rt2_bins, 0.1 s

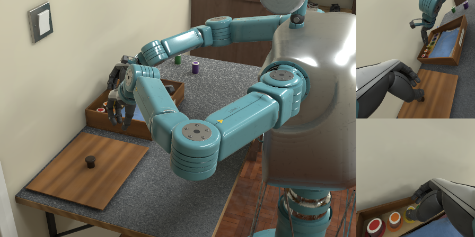R 688 -11 84, 37 33 -87, 71 -71 3, 28, tips 15 25 125, 22 68 125, 4 68 126. L 513 264 153, 10 0 -99, -85 51 -9, 18, tips 15 -31 124, 21 -64 125, 4 -64 125. Base. Camera -25 1221 845, 31 -79 -53, -93 -37 1

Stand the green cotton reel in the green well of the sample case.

0 126 122 132 128 128 128 167 128 125 128 128 131 128 128 131 128 128 128 128 128 128 128 205 128 128 128 128 128 128 128 128 128 128 128 128
